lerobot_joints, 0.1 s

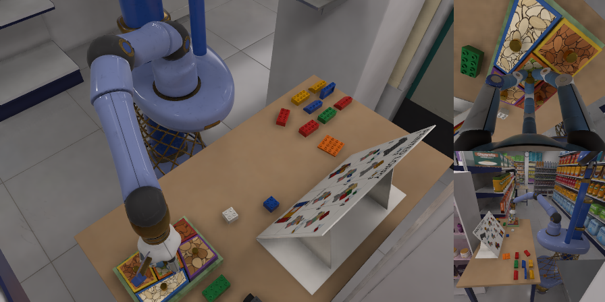R joints 51 58 41 69 143 -64 -19, 576 -285 58, 3 0 -100, -98 -18 -3, 10, tips 0 -12 146, 12 7 146, -12 7 146. Torso joints 462. Base. Camera 918 -327 873, -53 32 -78, 52 86 0
{"j1.pos": 50.5, "j2.pos": 58.3, "j3.pos": 40.6, "j4.pos": 68.8, "j5.pos": 143.2, "j6.pos": -64.1, "j7.pos": -19.2, "grip.pos": 7, "thumb_x.pos": 0.0, "thumb_y.pos": -11.8, "thumb_z.pos": 146.2, "index_x.pos": 12.2, "index_y.pos": 6.7, "index_z.pos": 145.8, "middle_x.pos": -11.9, "middle_y.pos": 6.9, "middle_z.pos": 146.0, "t1.pos": 462.1, "forward.pos": 0.0, "left.pos": 0.0, "turn_left.pos": 0.0}

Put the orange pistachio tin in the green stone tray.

{"j1.pos": 50.5, "j2.pos": 58.3, "j3.pos": 40.6, "j4.pos": 68.7, "j5.pos": 143.2, "j6.pos": -64.2, "j7.pos": -19.2, "grip.pos": 7, "thumb_x.pos": 0.0, "thumb_y.pos": -12.8, "thumb_z.pos": 146.2, "index_x.pos": 12.2, "index_y.pos": 6.7, "index_z.pos": 145.8, "middle_x.pos": -12.0, "middle_y.pos": 6.9, "middle_z.pos": 146.1, "t1.pos": 462.0, "forward.pos": 0.0, "left.pos": 0.1, "turn_left.pos": 0.0}
